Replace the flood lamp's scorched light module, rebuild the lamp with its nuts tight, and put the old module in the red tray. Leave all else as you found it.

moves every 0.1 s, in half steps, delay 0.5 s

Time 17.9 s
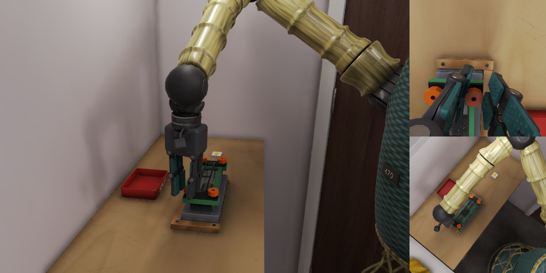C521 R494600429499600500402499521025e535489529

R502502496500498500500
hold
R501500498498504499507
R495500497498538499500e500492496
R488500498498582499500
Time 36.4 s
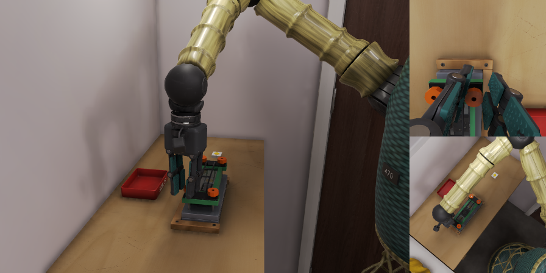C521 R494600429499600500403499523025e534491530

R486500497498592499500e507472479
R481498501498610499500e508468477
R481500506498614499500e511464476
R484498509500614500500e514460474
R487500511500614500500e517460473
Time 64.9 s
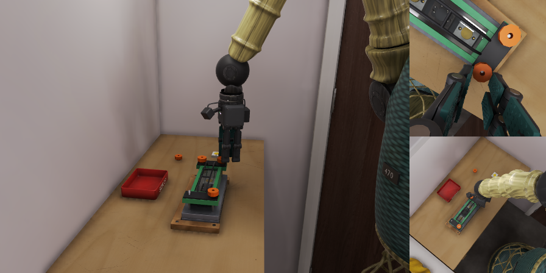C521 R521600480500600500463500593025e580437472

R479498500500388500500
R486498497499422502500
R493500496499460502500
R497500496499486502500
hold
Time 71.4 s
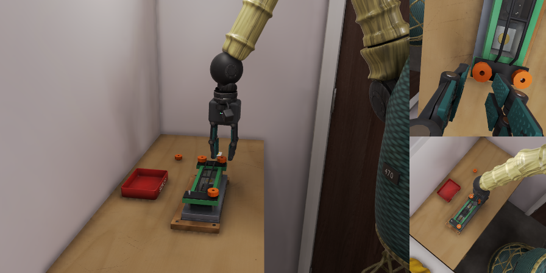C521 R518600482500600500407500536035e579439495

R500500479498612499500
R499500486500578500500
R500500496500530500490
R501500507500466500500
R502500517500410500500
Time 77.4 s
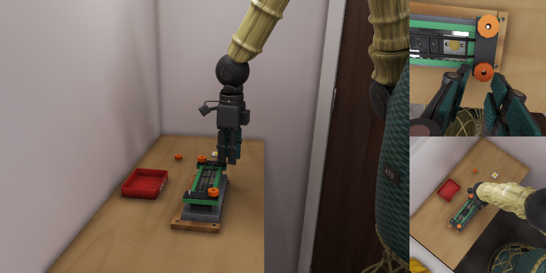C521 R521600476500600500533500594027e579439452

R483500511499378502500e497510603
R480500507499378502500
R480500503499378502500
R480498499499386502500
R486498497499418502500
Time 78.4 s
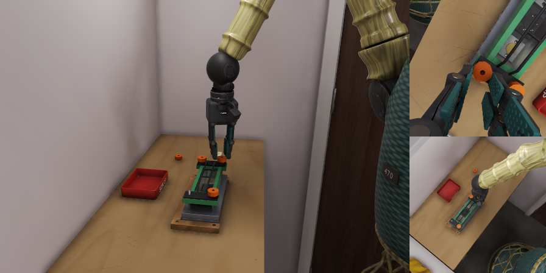C521 R515600483501600500402501480025e579442504

R517500489498620499500
R517500486498618499500
R513500484500618500500e501496392
R509500480500618500500e500502386
R503500477498618499500
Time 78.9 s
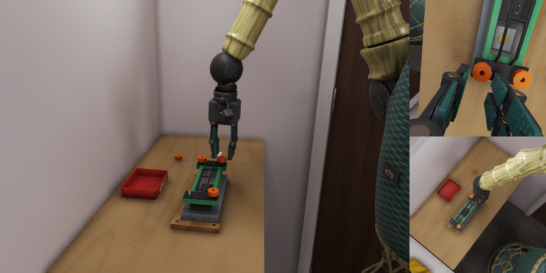C521 R518599482500600500412500547033e580438490

R500500479498612499500
R498500487500578500500
R500500496500532500490
R502500505500466500500
R502500517500410500500
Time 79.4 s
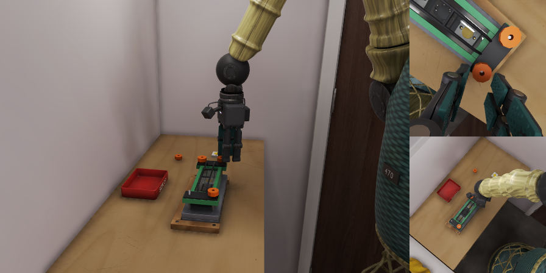C521 R521600478500600500491500600033e580437468

R498500521500384500500
R495498522500378500500
R490498519500378500497e500500602
R486498517502378501500e497504598
R483498511501380503500e497510598
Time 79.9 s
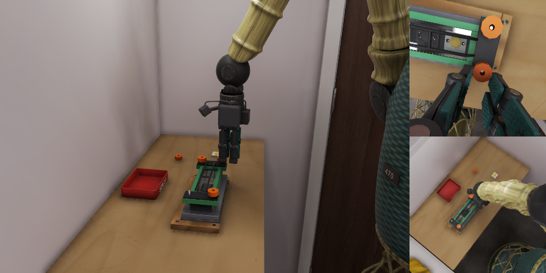C521 R521600477500600500518500598025e580439455

R482498508501382503500
R479500505500382500500
R481500501500388500500
R487500500499422502500
R494498499501462503500
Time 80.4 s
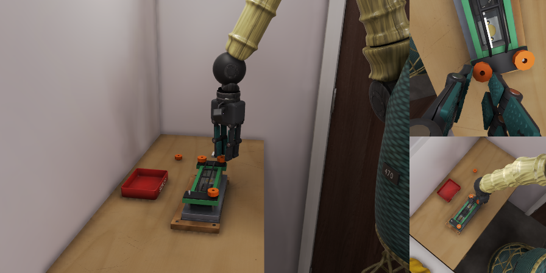C521 R519599482500600500413500549025e580438489

R498498499502486501500
hold
hold
hold
hold
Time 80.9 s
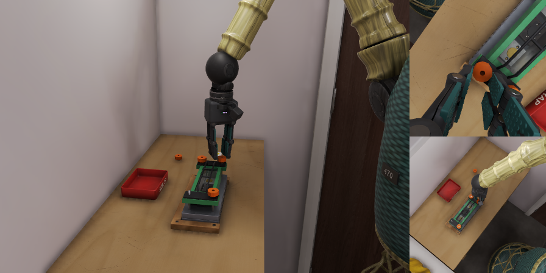C521 R515600483500600499404500471025e579443509

R501496498
R501494498
R501492498
R501492498
R500494500
hold
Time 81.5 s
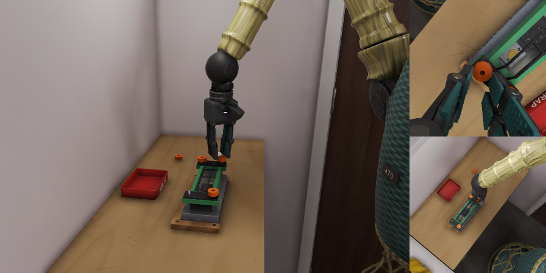C521 R515599483500600499405500468025e579443511

hold
hold
R498486499500504500492
R496474503500510500500
R491472509500526500500
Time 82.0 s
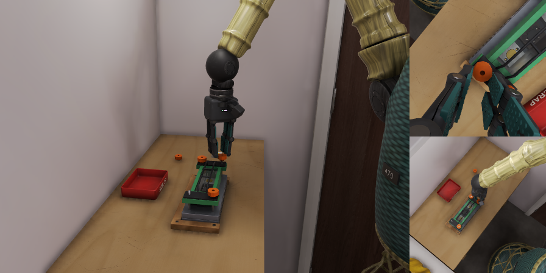C521 R515598483500600499405500468025e580443511

R486480517500544500504
R475492525500562500500
R471500530500576500500
R468508535500588500500
R465514536500594500500
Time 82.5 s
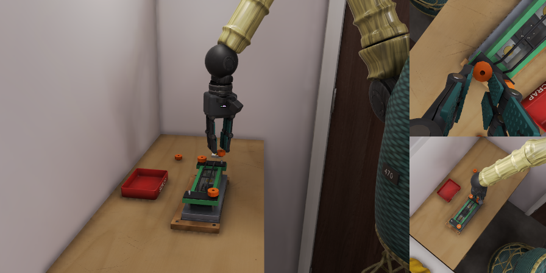C521 R514594483500600499403500474024e582442511

R464522537500596500500
R464530537500596500500
R466540538500594500500
R466548538500594500500e430532444
R465556536500592500500
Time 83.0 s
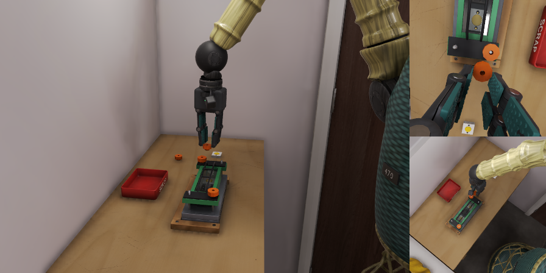C521 R507594491500600499409500540024e580440501

R467562532500586500500
R478562524502564501500
R487558516502538501500
R494542506500516500500
R499528502
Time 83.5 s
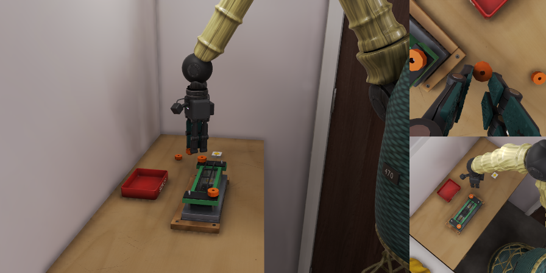C521 R497604502500600499475501597024e565446487

R503512499
R503504499
R501500498500500500500
hold
R501500498500500500512
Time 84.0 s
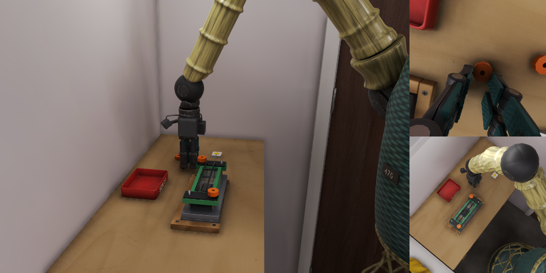C521 R493618507500600499517500599024e549456482

hold
hold
R500500500
R500498500
R500484500500502500500
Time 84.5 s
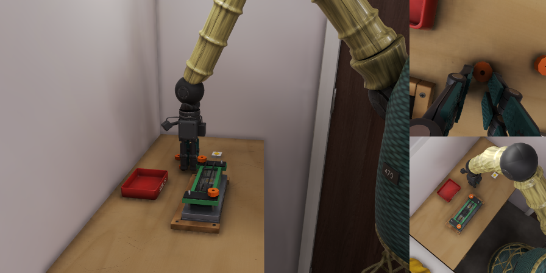C521 R493619507500600500517500599024e548457483

R502466496500506500500
R507448488500530500500
R512438477500556500500
R519444469500576500500
R519454465500586500503
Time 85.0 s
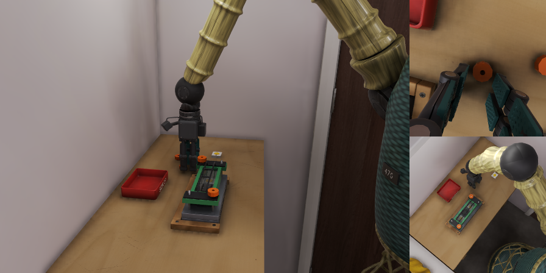C521 R493618507500600499517501599037e549457482

R521460466501590498500
R519462465498590499500e525506377
R519468465498590499500e526504409
R521476466500590500500e533490456
R520482467500590500500e534482487
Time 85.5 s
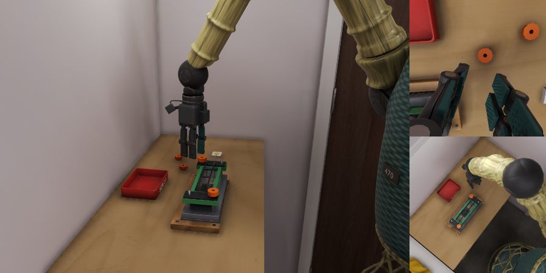C521 R496606502499600500558501581037e556451469

R520486467498590499500e532480499
R521492466498588499500e528484503
R517494468498580499500e523490494
R515498476498562499500e515494492
R509500484500542500500e509494500
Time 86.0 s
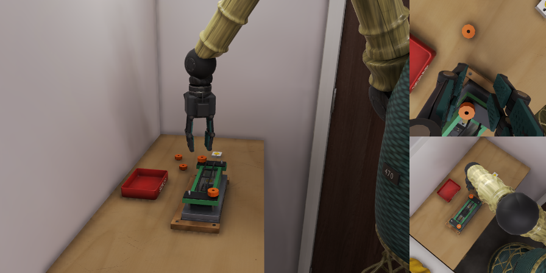C521 R501597492499600500600501510040e564450444

R505500491500522500500e504496505
R501500498e501500503
Re499500502
hold
hold
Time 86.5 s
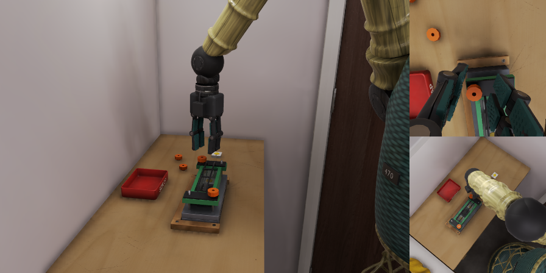C521 R505595485500600499583500444040e571446442

hold
R498510499500500500495
R498520499
R498524499
R499522497
R501512498
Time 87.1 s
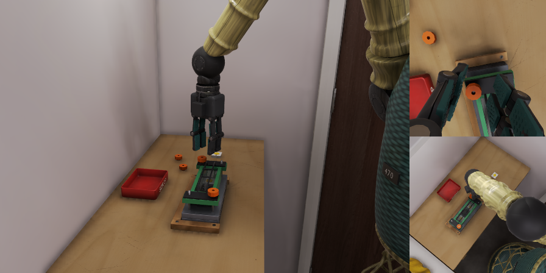C521 R505595484500600499579500439040e571446442

R501504498500500500482
hold
hold
hold
R500500500500492500500
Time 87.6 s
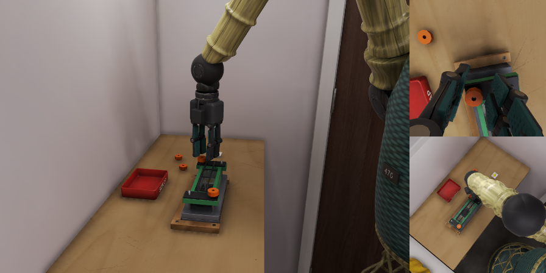C521 R505601484500600499579500439035e567447444

R494500503500450500490
R486500506500406500500
R482500504500384500500
R479500500500380500500
R480500496499380502500
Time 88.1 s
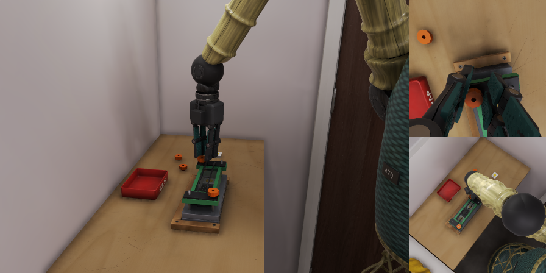C521 R505601484500600500579500439024e567448444

R480500491499380502500e499494608
R482500488497380501500
R483500484497380501500
R490498481497380501500
R493498480499390502500
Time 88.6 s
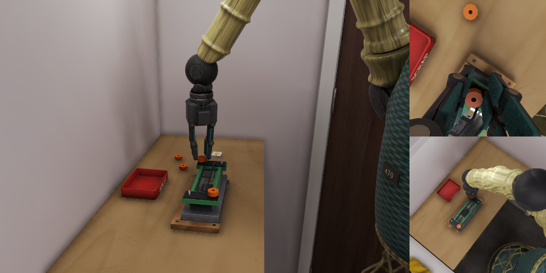C521 R501601485500600501597499525024e567444462

R497498485499424502500
R498498492497468501510
R500498504497534501509
R503500515497590501500
R508500515498614499500
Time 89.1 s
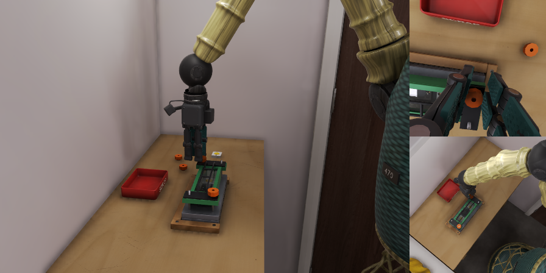C521 R497601480500600501511499599023e566445490

R510500515500620500500
R513500514500620500500e504496416
R517500511500620500500
R521498507498618499500
R521500502498620499500
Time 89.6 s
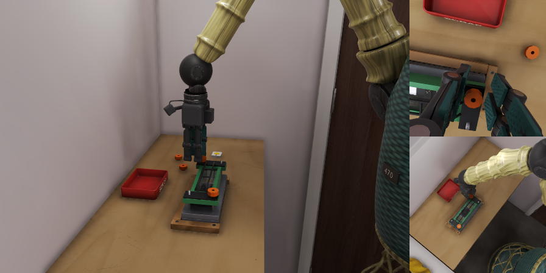C521 R498601482500600499548501588033e567444484

R520500497501618498500
R519500494501610498500
R513500493500576500500
R505500498500532500490
R495500504500466500500
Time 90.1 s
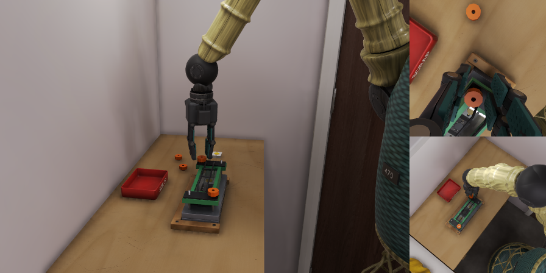C521 R502601485500600499600500495033e567444460

R486500506500410500500
R480500503500382500500
R479500500500378500500
R478500495500378500497e499490608
R480500491499380502500e500494606
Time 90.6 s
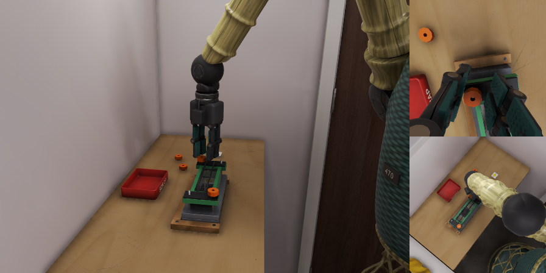C521 R505600484500600500583500444027e567447444

R483500486498380504500e501498600
R484500483499380502500e500502598
R488500480499382502500e498508597
R493500480497386501500e500510593
R494500486497420501500
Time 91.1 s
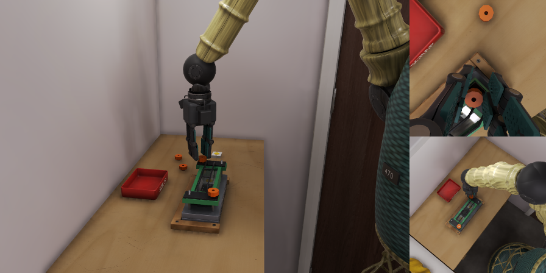C521 R500601484501600500584499555025e567444472

R497500494497468501508
R500500504497534501500
R502500513497590501500
R508498515499616502500
R510498515500620500500
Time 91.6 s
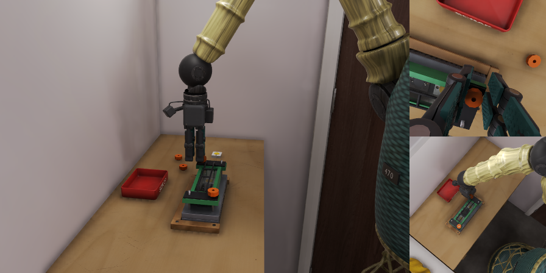C521 R497601480500600501499499600025e567445493

R513500514500620500500
R516500513500620500500
R520500506500618500500e503502418
R522500501498618499500e502506415
R522500498498616499500e502514403
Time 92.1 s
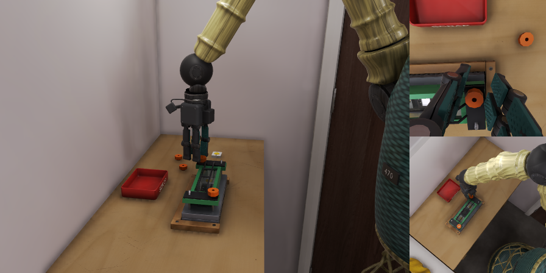C521 R498600482500600500558500582033e567444483

R518500496500610500500e501518401
R513500493500578500500e502516428
R506500497500532500490e500508470
R495500504501464498500
R485500508501408498500
